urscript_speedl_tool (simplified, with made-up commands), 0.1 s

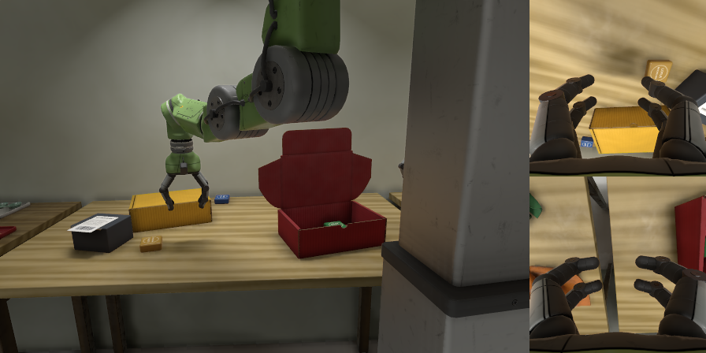R 474 252 937, 0 100 -9, -100 0 2, 45, tips 18 -31 131, 18 30 131, -18 31 130, -18 -31 130. L -230 273 874, -3 100 8, -97 -1 -24, 66, tips 18 41 146, 18 -41 147, -18 -41 147, -18 41 146. Base. Camera 402, -1 23 97, 100 3 0

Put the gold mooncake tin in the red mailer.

right: speedl(in_tool([0.000, 0.000, 0.000, 0.00, 0.00, 0.00]), a=5)
right: rq_move(163)
right: set_thumb([0.000, 0.000, 0.000])
right: set_index([0.000, 0.000, 0.000])
right: set_middle([0.000, 0.000, 0.000])
right: set_ring([0.000, 0.000, 0.000])
left: speedl(in_tool([-0.022, 0.225, 0.005, 0.08, -0.27, 0.00]), a=5)
left: rq_move(122)
left: set_thumb([0.000, 0.000, 0.000])
left: set_index([0.000, 0.000, 0.000])
left: set_middle([0.000, 0.000, 0.000])
left: set_ring([0.000, 0.000, 0.000])
set_base([0.000, 0.000, 0.00])
